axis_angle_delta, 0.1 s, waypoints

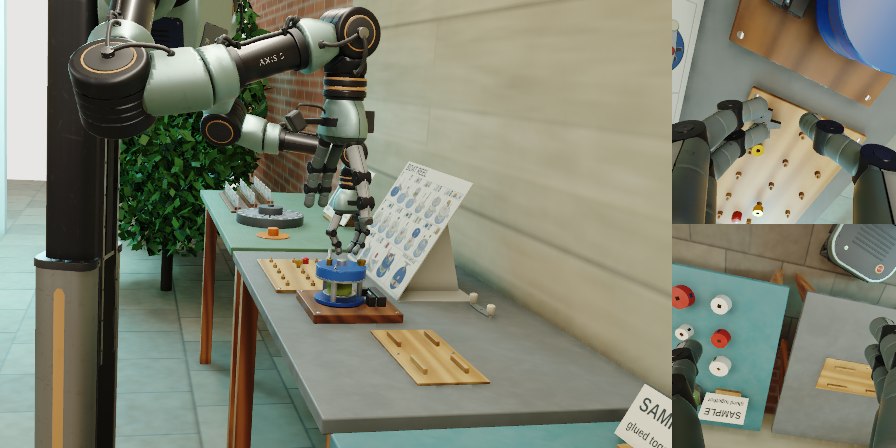R 384 -370 349, 3 0 -100, -50 87 -1, 126, tips 0 -75 146, 12 74 147, -12 74 147. L 390 432 122, 0 0 -100, -78 -62 1, 24, tips 0 21 146, 12 -20 147, -12 -20 147. Base. Camera 407 -1477 519, -2 98 -18, 100 4 7

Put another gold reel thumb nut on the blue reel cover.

right position: 0.0 0.0 0.0; thumb: 0.0 0.0 0.0; index: 0.0 0.0 0.0; middle: 0.0 0.0 0.0
left position: -0.7 1.9 -0.9; rotation: 0.01 0.00 1.00 25.3; gripper: 2.3; thumb: 0.0 0.0 0.0; index: 0.0 0.0 0.0; middle: 0.0 0.0 0.0
base: 0.0 0.0 0.0
